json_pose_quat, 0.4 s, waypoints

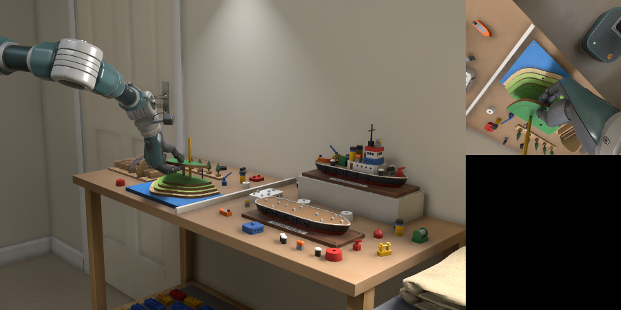R 530 -429 896, 88 -8 -47, -47 5 -88, 3, tips 14 36 124, 23 54 125, 6 54 126, -10 43 56, -22 42 51. Base. Camera -659 -1551 1279, 77 60 -21, 61 -79 0
{"arm": {"position": [0.530, -0.429, 0.896], "rotation": [0.348, -0.575, 0.636, -0.379], "gripper": 0.003, "thumb": [0.014, 0.036, 0.124], "index": [0.023, 0.054, 0.125], "middle": [0.006, 0.054, 0.126], "ring": [-0.010, 0.043, 0.056], "little": [-0.022, 0.042, 0.051]}, "base": [0.000, 0.000, 0.000]}

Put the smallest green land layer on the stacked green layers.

{"arm": {"position": [0.530, -0.429, 0.890], "rotation": [0.347, -0.576, 0.636, -0.379], "gripper": 0.000, "thumb": [0.016, 0.053, 0.118], "index": [0.022, 0.044, 0.121], "middle": [0.005, 0.041, 0.119], "ring": [-0.011, 0.043, 0.056]}}
